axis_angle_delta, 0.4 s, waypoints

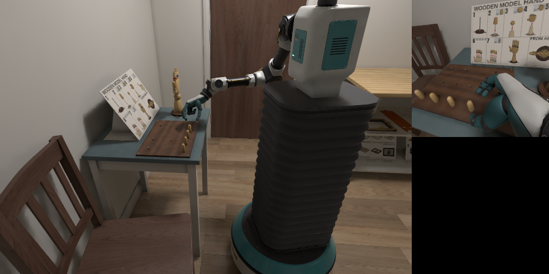R 454 -320 798, 19 64 -75, 96 -28 0, 47, tips 15 16 124, 24 77 125, 6 78 125, -10 40 66, -22 39 60. Base. Camera 537 874 1366, -11 -86 -50, -99 14 -2

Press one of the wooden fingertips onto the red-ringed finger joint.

position: 0.2 -0.1 0.1; gripper: 4.7; thumb: 0.1 0.0 0.0; index: 0.0 0.0 0.0; middle: 0.0 0.0 0.0; little: 0.0 0.0 0.0
base: 0.0 0.0 0.0
